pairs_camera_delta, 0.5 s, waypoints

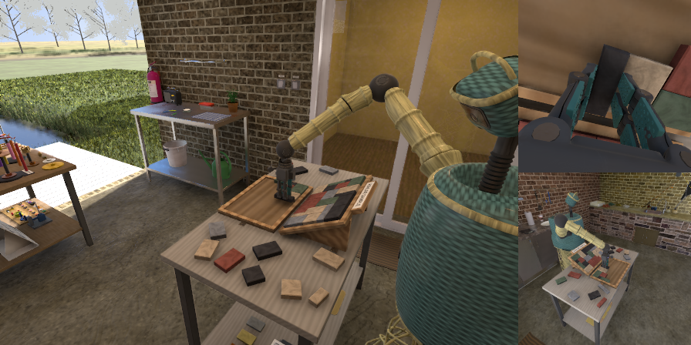R 125 103 1392, 2 90 43, 53 -37 76, 31. Base. Camera 756, -1 -90 -43

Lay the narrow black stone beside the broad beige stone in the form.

position x=+5 y=+7 z=+5 rotation rx=+0.0 ry=+0.0 rz=+0.1 grip=-11 | base forward=+0 left=+0 turn_left=+0.0
